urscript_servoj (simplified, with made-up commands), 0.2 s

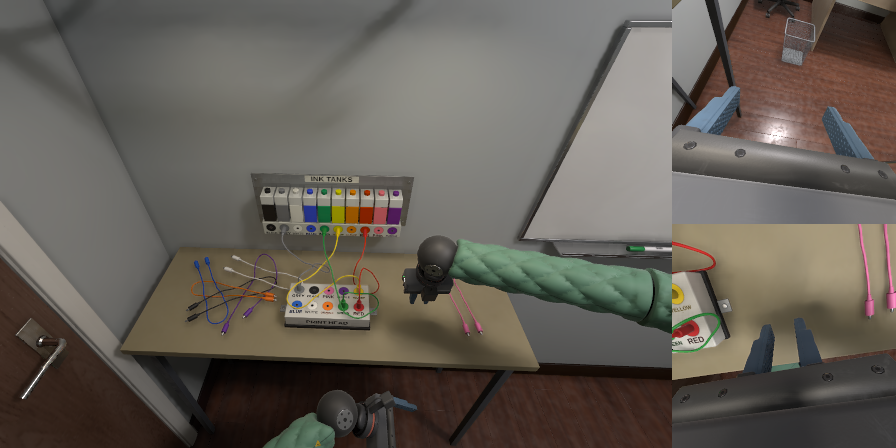R joints 61 50 -87 114 55 -76 66, 673 -196 966, 18 1 -98, 4 -100 0, 26. L joints -3 18 -47 109 -123 51 -58, 404 -169 813, 0 -87 -50, -100 0 0, 99. Torso joints 905. Base. Camera 145 0 1674, 76 4 -65, 4 -100 0
right: servoj([1.0582, 0.8664, -1.5117, 1.9968, 0.9529, -1.3318, 1.1567])
right: rq_move(196)
left: servoj([-0.0574, 0.3206, -0.8154, 1.8945, -2.1494, 0.8850, -1.0064])
left: rq_move(24)
set_torso([0.905])
set_base([0.000, 0.000, 0.0000])

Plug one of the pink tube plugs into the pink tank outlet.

right: servoj([1.0913, 0.8825, -1.5054, 1.8762, 1.2162, -1.3984, 0.9809])
left: servoj([-0.0575, 0.3208, -0.8152, 1.8978, -2.1514, 0.8870, -1.0030])
set_torso([0.904])
set_base([0.000, 0.000, -0.0001])
